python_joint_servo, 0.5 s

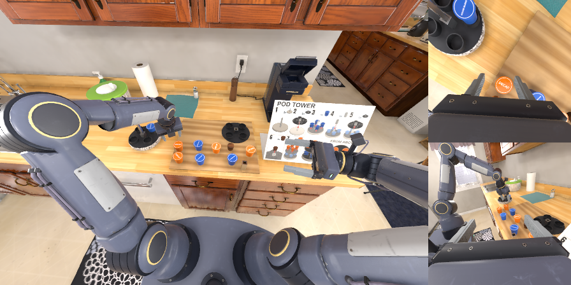R joints 33 1 -6 119 54 92 52, 332 -217 1163, 26 95 -18, 96 -28 -7, 110. L joints 0 25 4 100 -41 50 55, 513 254 1009, 24 14 -96, 47 -88 -1, 66. Torso joints 540. Base. Camera 48 5 1549, 63 5 -77, 8 -100 0
right.servo_j([0.582, 0.011, -0.107, 2.078, 0.941, 1.609, 0.905])
right.gripper.move(0.110)
left.servo_j([-0.002, 0.428, 0.076, 1.739, -0.712, 0.872, 0.960])
left.gripper.move(0.066)
torso.move(0.540)
base.move(0.000, 0.000, 0.000)

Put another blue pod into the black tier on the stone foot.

left.servo_j([-0.045, 0.378, 0.173, 1.910, -0.712, 0.798, 0.786])
